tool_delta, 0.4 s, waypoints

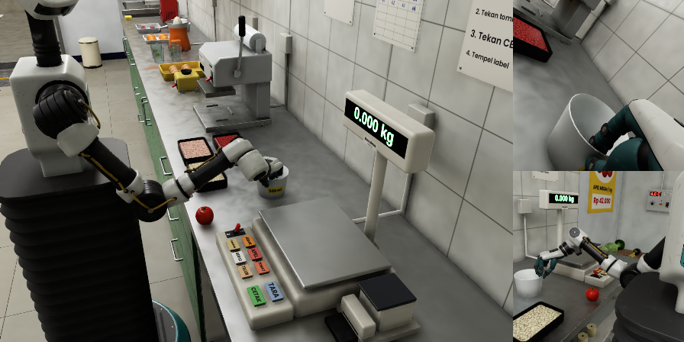R 36 745 1241, 13 94 32, 34 -34 88, 0, tips 15 37 124, 24 51 126, 7 53 125, -9 40 60, -21 39 55. Camera 819, 0 49 87, 100 0 0

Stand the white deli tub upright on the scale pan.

R500512468t501506499i499496499m500497499r499501498l500501499
